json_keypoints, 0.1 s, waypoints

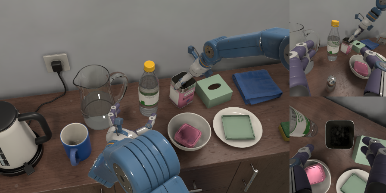R 709 -287 156, 39 4 -92, 2 -100 -3, 108, tips 0 -64 145, 12 62 147, -12 62 147. L 651 19 251, 54 -82 -17, -83 -56 7, 104, tips 0 61 146, 12 -60 147, -12 -60 147. Camera 150 376 1074, 50 -40 -77, -62 -78 0
{"right": {"points": [662.5, -291.3, 266.4, 707.9, -222.6, 158.0, 710.3, -350.9, 153.8], "thumb": [0.0, -63.6, 145.4], "index": [11.5, 61.9, 146.6], "middle": [-11.5, 61.7, 146.9]}, "left": {"points": [586.1, 117.7, 271.2, 600.0, -15.7, 254.9, 702.4, 53.7, 246.4], "thumb": [0.0, 61.0, 145.7], "index": [11.5, -60.2, 146.9], "middle": [-11.5, -59.9, 146.8]}}

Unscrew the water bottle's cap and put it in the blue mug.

{"right": {"points": [678.3, -309.5, 296.2, 691.8, -214.2, 199.8, 732.6, -333.9, 173.7], "thumb": [0.0, -64.3, 144.9], "index": [11.5, 61.7, 146.6], "middle": [-11.5, 62.5, 146.7]}, "left": {"points": [588.1, 117.8, 270.5, 600.9, -15.9, 254.5, 704.5, 53.6, 245.8], "thumb": [0.0, 61.1, 145.7], "index": [11.5, -60.3, 146.9], "middle": [-11.5, -60.3, 146.7]}}
